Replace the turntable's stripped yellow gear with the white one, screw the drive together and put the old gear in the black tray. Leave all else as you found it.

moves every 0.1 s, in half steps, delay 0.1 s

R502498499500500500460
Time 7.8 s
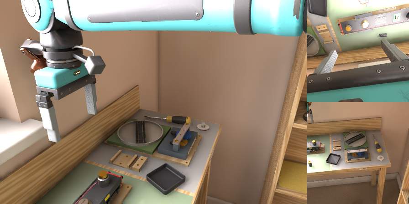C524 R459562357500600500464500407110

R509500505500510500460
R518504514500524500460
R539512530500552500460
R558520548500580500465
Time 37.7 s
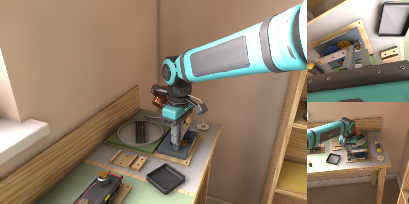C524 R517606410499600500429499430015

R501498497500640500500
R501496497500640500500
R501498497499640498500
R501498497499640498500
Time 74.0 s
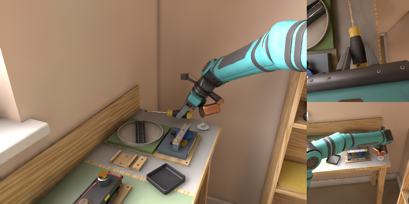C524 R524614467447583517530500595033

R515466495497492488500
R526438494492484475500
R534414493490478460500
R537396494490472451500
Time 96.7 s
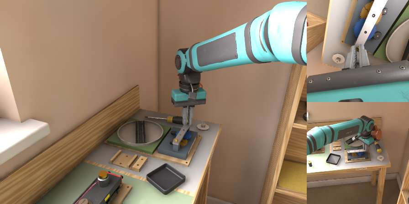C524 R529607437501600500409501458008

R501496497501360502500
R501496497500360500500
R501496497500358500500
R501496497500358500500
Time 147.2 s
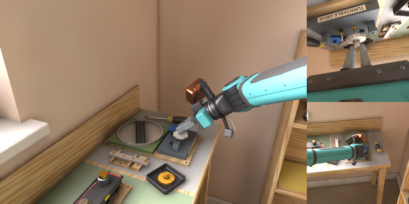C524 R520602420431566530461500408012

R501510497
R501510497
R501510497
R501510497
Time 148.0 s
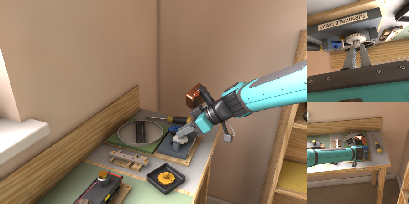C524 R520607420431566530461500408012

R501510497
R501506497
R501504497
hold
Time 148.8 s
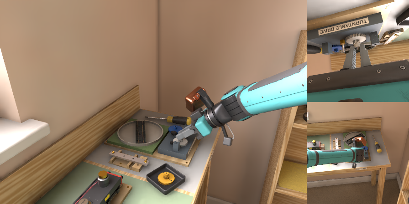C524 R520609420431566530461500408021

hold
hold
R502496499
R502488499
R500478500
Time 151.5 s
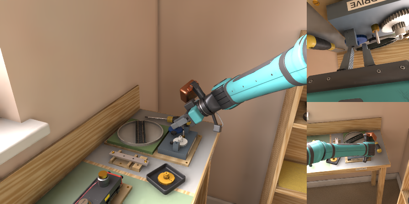C524 R517611441431566529461499408022

R502500499
R502498499502500499485
hold
hold
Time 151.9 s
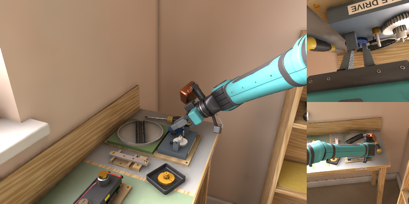C524 R517612441431566530461500408022

hold
hold
hold
hold
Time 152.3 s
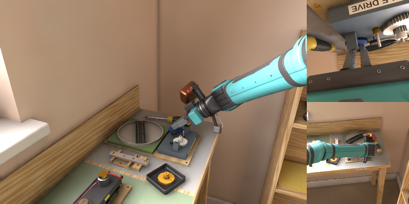C524 R517612441431566530461500408012

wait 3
R501490497
R501480497
R501464497
R500452496
R504448489
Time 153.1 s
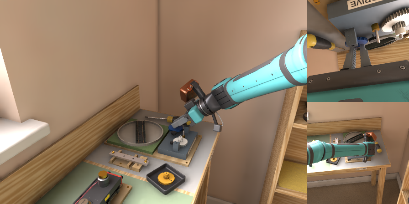C524 R517608441431566530461500408012

R508452480
R515464466
R522476452
R524488444
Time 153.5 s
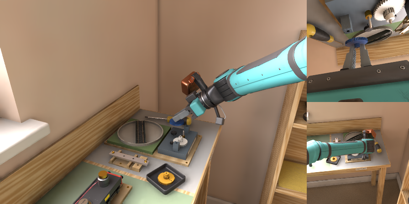C524 R519601438431566530461500408012

R525494441
R520504453
R513510467
R508512483
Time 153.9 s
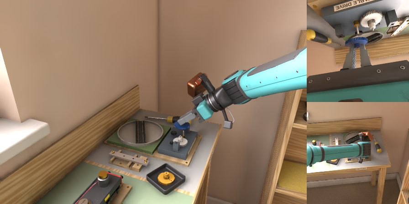C524 R523601429431566530460500408012

R503510492
hold
R501500497
hold
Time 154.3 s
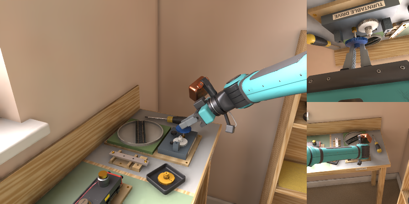C524 R523603428431566530461500408012

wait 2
R501498497
R501502497501500502500
R502506499
R502508499
R502508499
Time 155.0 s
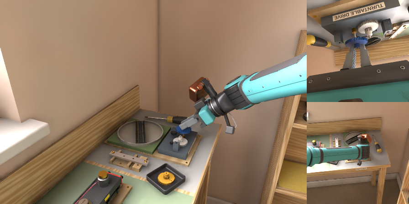C524 R523604428430565530461500408012

R501510497498500501500
R501510497
R501512497
R501512497
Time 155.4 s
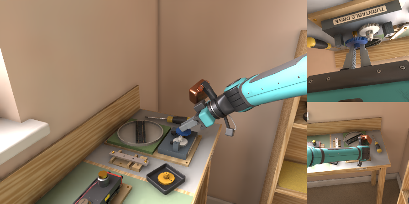C524 R523606428430565529461499408012

R501510497
R501510497
R501508497
R501506497
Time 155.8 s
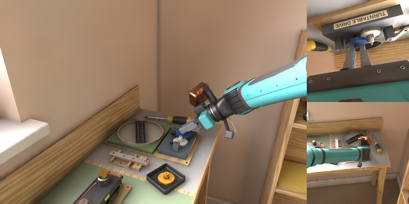C524 R523608428430565529461499408012

hold
hold
hold
R501498497500500500510
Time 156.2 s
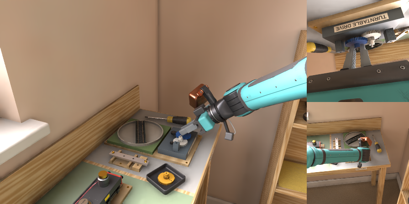C524 R523609428430565529461499408012

hold
hold
hold
R502494499
R502488499
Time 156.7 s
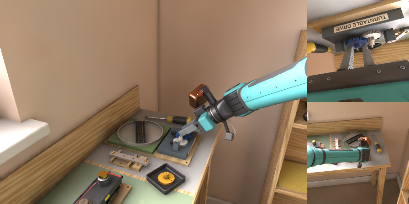C524 R523609428430565529461499408022

R499478498502500499510
R489466492
R476458483
R447462468
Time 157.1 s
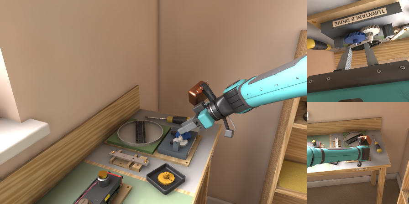C524 R522605427431565530461500408032

R419474455
R395486441499500498500
R382494434
R379498431499500498500
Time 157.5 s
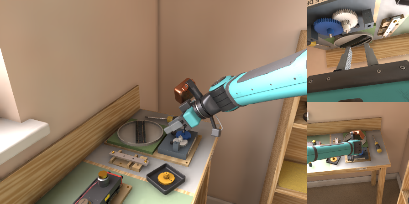C524 R506602419431566530461500408032

R380502433
R386512437499500498500
R394524444
R414534454
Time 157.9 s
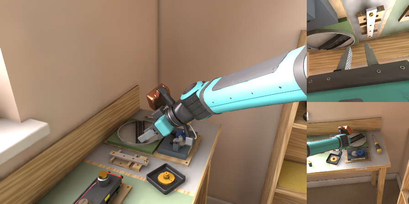C524 R486604408432567529460500408032

R435538466
R464532480
R484522490
R496512495
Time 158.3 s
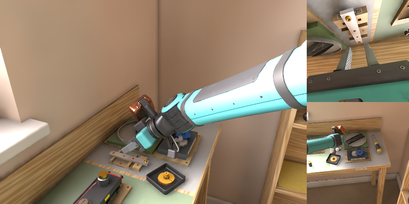C524 R477610404432568529460500408032

R499504498500500500500
hold
R501496497
hold
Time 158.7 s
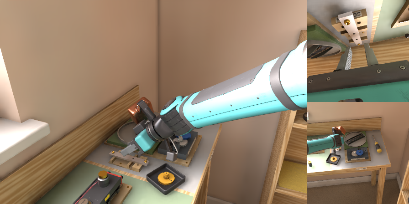C524 R477611404432568529460500408032

hold
R501502497
R501510497
R501520497
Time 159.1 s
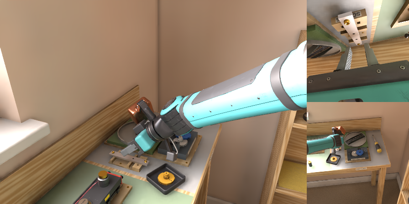C524 R477612404432568529460500408032

R502528499500498500500
R502528499
R502526499
R501518497
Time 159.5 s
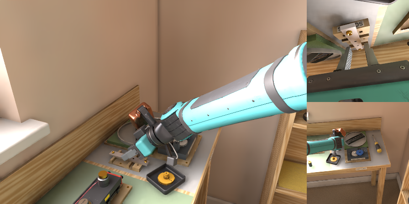C524 R477617404432568529461500408032

R501510497
R499504498
hold
hold
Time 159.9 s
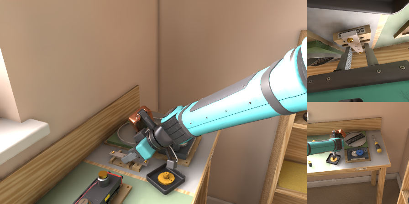C524 R477619404432568529461500408032

R501496497500500500468
hold
hold
hold
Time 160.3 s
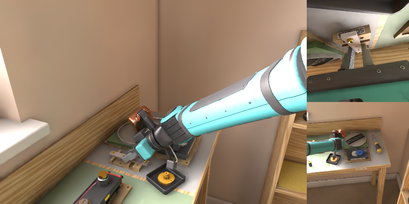C524 R477619404432568528461500408019

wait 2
R502490499
R502480499
R507458501500504500500
R516440506500512500500
R534426515502526499500
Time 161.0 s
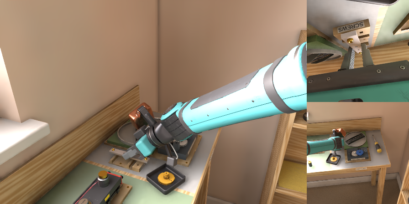C524 R478613404433568530459500409019

R551424524502540499500
R558440528502550499500
R558460528500552500500
R552478526500550500500
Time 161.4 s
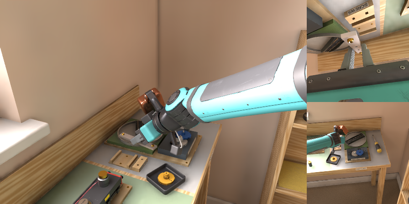C524 R487603409443568546437500422019

R544488523502544499500
R538494520502538499500
R534496515502536499500
R534496515501534502500
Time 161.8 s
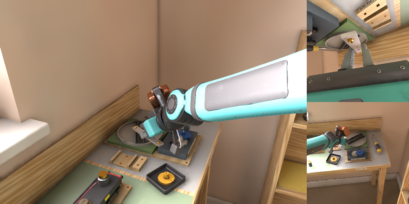C524 R493602413456568558421500439019

R535496514501534502500
R535496514500534500500
R535496514500534500500
R538496515500538500500
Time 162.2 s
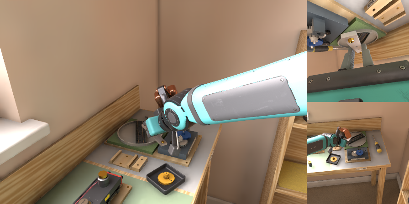C524 R499602415468568566410500456019

R547496520500546500500
R555494523502554499500
R563494525502560499500
R567492526502566499500
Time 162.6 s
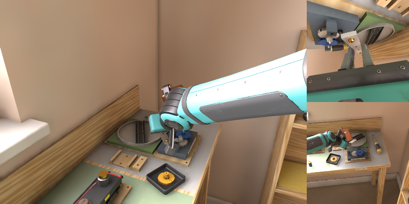C524 R507602419488568572401500483019

R569494525502568499500
R568496523502570499500
R563500521502564499500
R556504515500556500500
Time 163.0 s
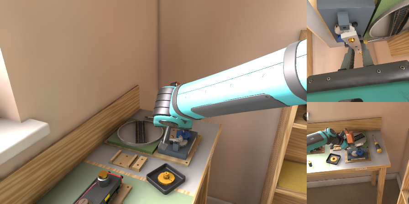C524 R519601424516568572402499522019

R540512510499538498500
R524518504499524498500
R511520499
R504516498
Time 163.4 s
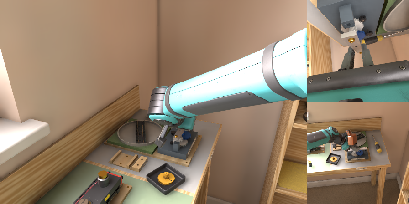C524 R524604425529568568408500539019

hold
hold
hold
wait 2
R502498499
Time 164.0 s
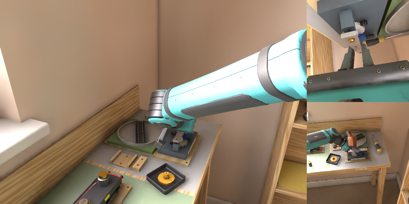C524 R524606425529568568408500540019

R502500499
R502502499
R501504497
R501504497
R501504497
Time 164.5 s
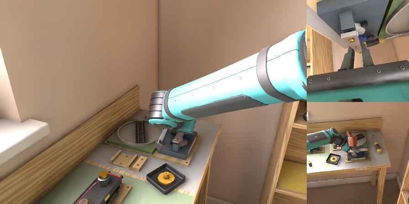C524 R524607425529568568408500539019

R501504497
R501502497
hold
R501500497
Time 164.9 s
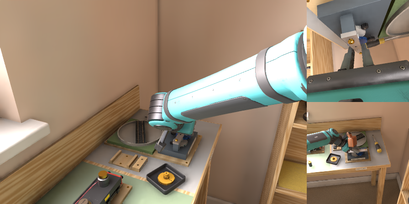C524 R524608425529568568408500539019

hold
hold
R501498497500500500512
hold
hold
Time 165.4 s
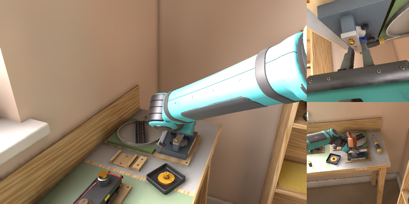C524 R524608425529568568408500539031

hold
R502496499
R502490499
R501482497499496503492
R496474497496484502500
R493470494495470503500
